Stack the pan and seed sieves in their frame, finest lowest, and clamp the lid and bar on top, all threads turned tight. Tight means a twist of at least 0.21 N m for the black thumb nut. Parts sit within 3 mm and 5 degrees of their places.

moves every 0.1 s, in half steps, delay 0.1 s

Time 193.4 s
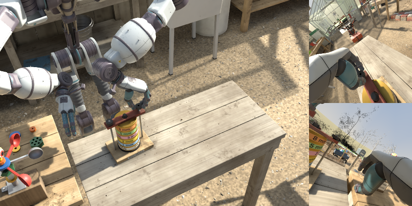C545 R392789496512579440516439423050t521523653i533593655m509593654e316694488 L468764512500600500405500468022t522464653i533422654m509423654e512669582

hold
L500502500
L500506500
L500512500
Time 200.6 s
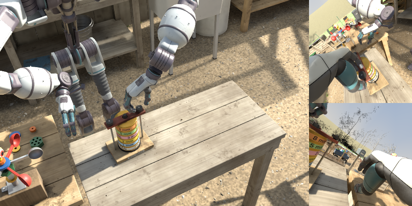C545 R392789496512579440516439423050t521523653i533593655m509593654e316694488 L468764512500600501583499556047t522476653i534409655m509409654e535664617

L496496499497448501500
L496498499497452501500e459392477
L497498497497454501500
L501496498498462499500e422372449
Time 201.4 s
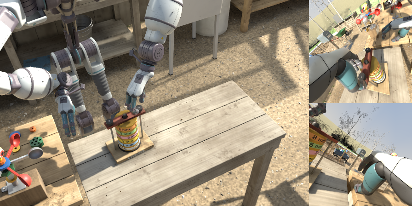C545 R391789496512579440516439423050t521523653i533593655m509593654e316694488 L468764512500600501543499590047t522476653i534409655m509409654e519631608

L497502501500482500500
L500502500500482500500
L503500499500482500500
L503498499500482500500
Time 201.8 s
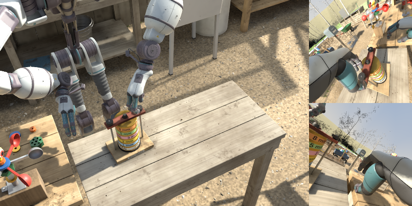C545 R392789496512579440516439423050t521523653i533593655m509593654e316694488 L468764512500600501531499595047t522476653i534409655m509409654e526639613

L500500500500482500500
L498502499500482500500
L500502500500482500500
L500502500500478500500
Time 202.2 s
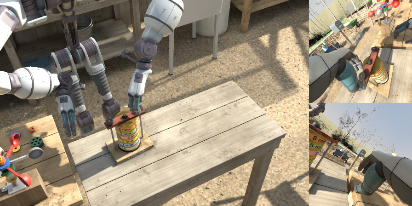C545 R392789496512579440516439423050t521523653i533593655m509593654e316694488 L468764512500600501518499598047t522476653i534409655m509409654e530646616

L500500500500452500500e519550506
L500502500500424500500e510554486
L501502498498404499500e492544458
L499498496498394499500e470528428
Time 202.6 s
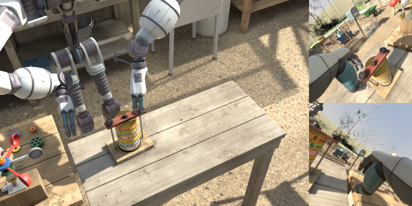C545 R392788496512579440516439423050t521523653i533593655m509593654e316694488 L469764512499600501471499596047t522476653i534409655m509409654e531656613

L497500497500388500500e455520409
L496504499503386499500
L497502497503386499500e439524400
L499502497503386499500e437526405
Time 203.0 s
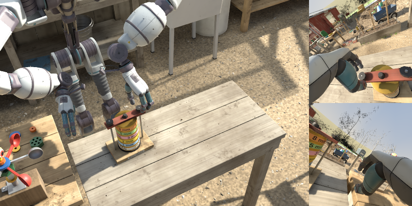C545 R391789496512579440516439423050t521523653i533593655m509593654e316694488 L468764512498600499411499545047t522476653i534409655m509409654e522661596

L500502500503386499500e435516413
L499504502503386499500e441524425
L497500501503414497500
L498500499504458499500
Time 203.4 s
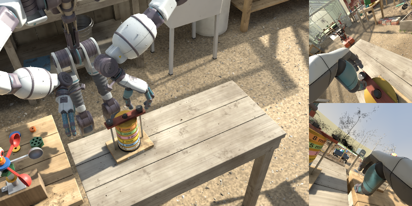C545 R392789496512579440516439423050t521523653i533593655m509593654e316694488 L468764512500600499404499473047t522476653i534409655m509409654e512666582

hold
hold
hold
L497500501501500498500
